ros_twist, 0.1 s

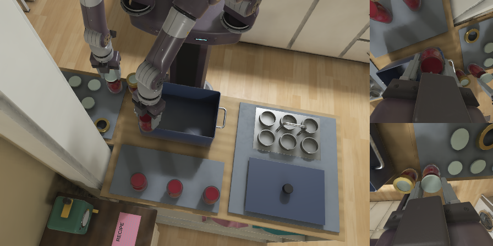R 316 -246 118, 0 0 -100, 13 -99 0, 50. L 497 -57 186, 15 -8 -98, -49 -87 -1, 57. Base. Camera 869 96 1080, -39 -3 -92, -18 98 4

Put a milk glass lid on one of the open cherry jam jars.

right_twist: {linear: {x: 0.003, y: 0.009, z: -0.035}, angular: {x: 0.00, y: 0.00, z: 0.00}}
right_gripper: {position: 0.044}
left_twist: {linear: {x: 0.004, y: 0.000, z: -0.002}, angular: {x: 0.00, y: 0.00, z: 0.00}}
left_gripper: {position: 0.047}
cmd_vel: {linear: {x: 0.000, y: 0.000}, angular: {z: 0.00}}
